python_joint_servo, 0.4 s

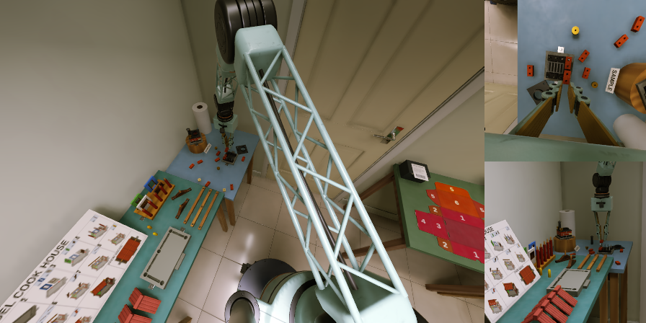R joints -41 64 84 0 32 41, 703 582 82, 0 0 -100, 0 100 0, 16. Torso joints 255. Camera 47 235 944, 53 20 -82, 35 -94 0
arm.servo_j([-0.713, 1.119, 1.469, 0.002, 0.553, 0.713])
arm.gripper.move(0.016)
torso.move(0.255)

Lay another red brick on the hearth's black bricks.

arm.servo_j([-0.713, 1.153, 1.455, 0.003, 0.533, 0.713])
arm.gripper.move(0.009)
